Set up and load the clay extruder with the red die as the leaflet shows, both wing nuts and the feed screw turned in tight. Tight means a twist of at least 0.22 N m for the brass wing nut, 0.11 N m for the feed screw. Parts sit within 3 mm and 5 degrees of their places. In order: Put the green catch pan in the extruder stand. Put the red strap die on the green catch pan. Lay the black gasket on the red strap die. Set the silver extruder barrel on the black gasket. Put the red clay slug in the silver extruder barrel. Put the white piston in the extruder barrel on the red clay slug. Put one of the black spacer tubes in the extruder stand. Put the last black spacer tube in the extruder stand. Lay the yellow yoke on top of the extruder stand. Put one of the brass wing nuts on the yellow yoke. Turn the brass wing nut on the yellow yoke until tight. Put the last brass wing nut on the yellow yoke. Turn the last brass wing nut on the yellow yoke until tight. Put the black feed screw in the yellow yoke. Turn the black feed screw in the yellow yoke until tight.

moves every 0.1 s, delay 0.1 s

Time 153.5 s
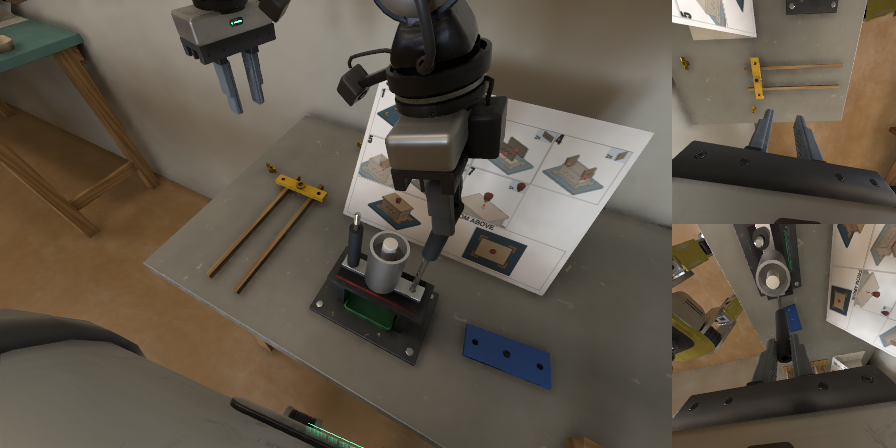C552 R529560298530594484547500588018e576491276 L465560356500600500431500427030e407518314 E520552

hold
hold
hold
R500501500
R500503500
R500504500
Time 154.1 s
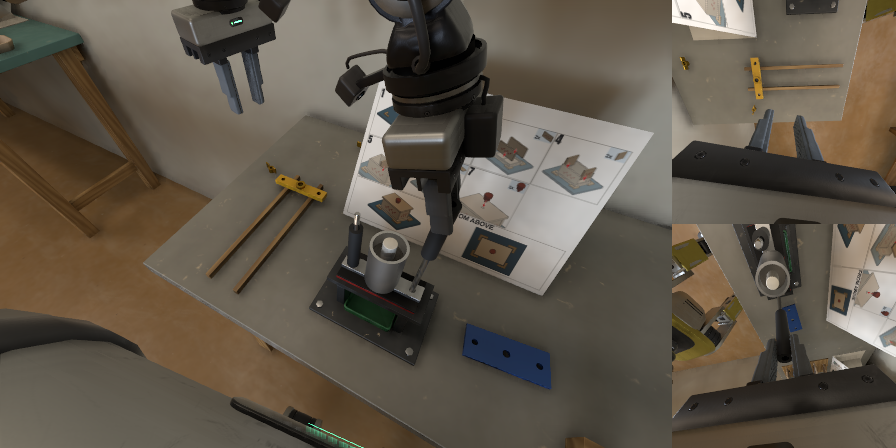C552 R529560298531594483547500588018e575492276 L465560356500600500431500427030e407518314 E520552

hold
hold
hold
R499510500500500500506
R499521500
R500525500
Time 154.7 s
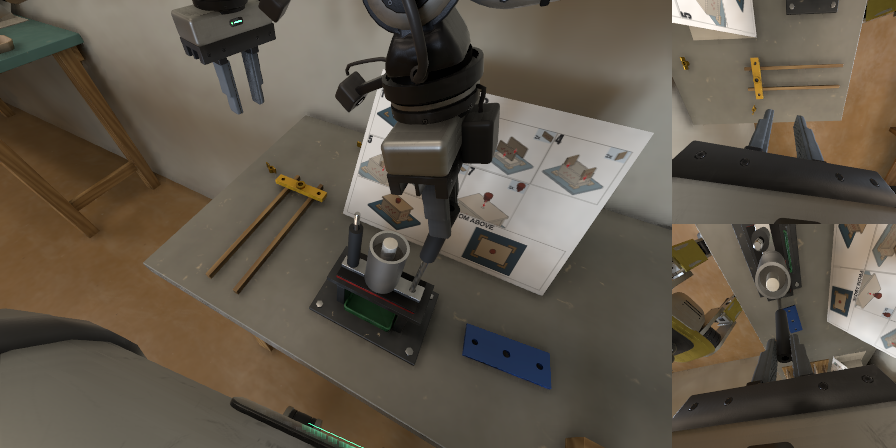C552 R529563298531594483548500588019e575493277 L465560356500600500431500427030e407518314 E520552

R500526501
R500526500
R500526500501500501500
R500524501
R500522501
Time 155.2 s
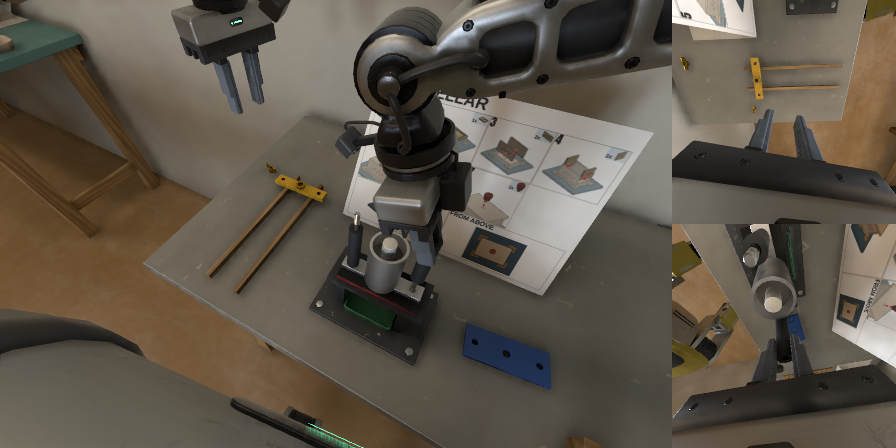C552 R529577298530594483548500588019e574500281 L465560356500600500431500427030e407518314 E520552

R500517501
R500512500
R500506500e497500501
R500502501500500500514
R500500501500500500510
